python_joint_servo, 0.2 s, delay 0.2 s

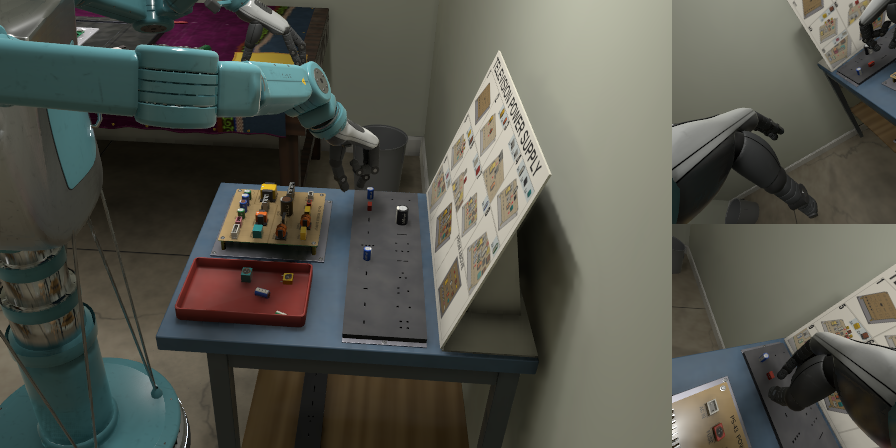R joints 98 20 -111 81 62 -45 58, 602 -58 74, -1 0 -100, 94 34 -1, 6, tips 15 32 124, 15 62 125, 6 43 74. L joints 47 51 -30 128 45 -97 47, 470 261 170, 0 0 -100, -100 0 0, 96, tips 15 12 123, 21 -106 124, 4 -106 125. Torso joints 318. Base. Camera 455 -1037 654, 10 82 -56, 99 -11 2
right.servo_j([1.714, 0.352, -1.943, 1.416, 1.090, -0.785, 1.017])
right.gripper.move(0.006)
right.move_thumb(0.015, 0.032, 0.124)
right.move_index(0.015, 0.062, 0.125)
right.move_middle(0.006, 0.043, 0.074)
left.servo_j([0.821, 0.891, -0.522, 2.237, 0.785, -1.695, 0.822])
left.gripper.move(0.096)
left.move_thumb(0.015, 0.012, 0.123)
left.move_index(0.021, -0.106, 0.124)
left.move_middle(0.004, -0.106, 0.125)
torso.move(0.318)
base.move(0.000, 0.000, 0.000)

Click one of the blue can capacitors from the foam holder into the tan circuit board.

right.servo_j([1.662, 0.140, -1.913, 1.072, 1.236, -0.748, 0.834])
right.gripper.move(0.008)
right.move_thumb(0.015, 0.030, 0.124)
right.move_index(0.015, 0.063, 0.125)
right.move_middle(0.006, 0.044, 0.075)
left.servo_j([0.819, 0.891, -0.523, 2.236, 0.784, -1.692, 0.822])
